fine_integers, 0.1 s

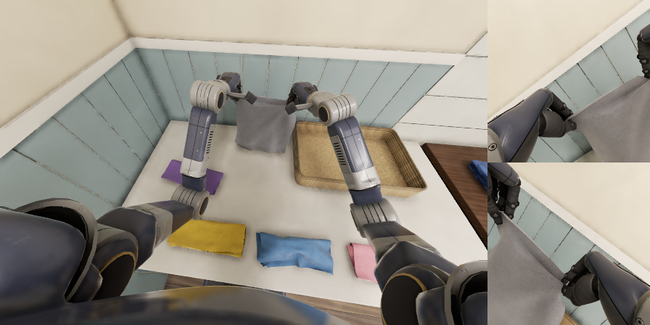R 667 -93 279, 47 19 -86, 83 24 50, 0, tips 14 36 124, 21 50 125, 4 45 124, -12 47 122, -28 49 109. L 655 111 303, 50 -8 -86, -86 5 -51, 0, tips 15 -39 126, 21 -53 126, 4 -52 127, -12 -47 122, -28 -49 110. Base. Head 8 55. Camera 106 10 661, 57 8 -82, 14 -99 0
66672,-9321,27899,16642,22452,6482,0,1381,3620,12394,2107,4991,12548,426,4478,12381,-1234,4699,12175,-2795,4862,10927,65462,11058,30278,-18724,20216,-5946,0,1475,-3866,12586,2050,-5293,12638,428,-5234,12659,-1243,-4660,12188,-2776,-4872,10952,0,0,0,1387,9582

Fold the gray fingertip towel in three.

63664,-9037,26336,16951,22766,5918,0,1606,4869,11998,2038,3938,12147,462,4439,12368,-1234,4695,12176,-2787,4861,10927,62292,11353,28634,-19038,20541,-5442,0,1621,-5912,11894,2007,-4011,12134,465,-4567,12316,-1243,-4705,12152,-2777,-4910,10949,2,2,-1,1388,9571
